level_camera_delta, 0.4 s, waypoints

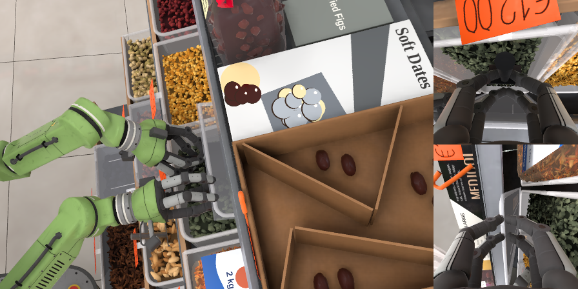R 53 848 378, 97 -20 16, 20 98 4, 0, tips 18 -10 145, 18 6 143, -18 7 144, -18 -9 145. L 26 914 489, 84 54 5, -4 -4 100, 11, tips 18 11 146, 18 -15 146, -18 -3 146, -18 6 146. Camera 2070, 7 87 49, 100 -8 0

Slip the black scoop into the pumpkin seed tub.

R500500500500500500500t500508496i500488494m500495498r500513493 L535534508500500506489t500475485i500537477m500536473r500465475
